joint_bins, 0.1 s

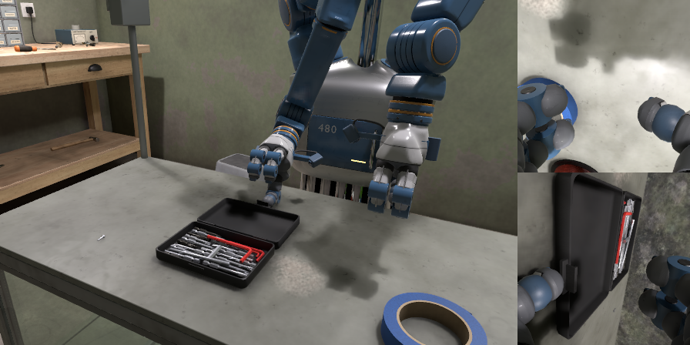R joints -39 85 -32 124 14 -73 22, 491 -65 763, 88 10 -46, 46 5 89, 58, tips 0 -41 111, 15 39 112, -15 39 112. L joints 5 52 4 95 -51 29 38, 558 170 816, 21 0 -98, -98 3 -21, 47, tips 0 36 108, 16 -34 109, -16 -34 109. Torso joints 161. Camera 1101 210 1063, -84 -40 -37, -44 90 2

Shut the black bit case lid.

127 125 127 130 127 129 128 128 128 128 128 128 128 128 128 128 128 128 128 128 128 128 128 128 106 128 128 128 128 128 128 128 128 128 128
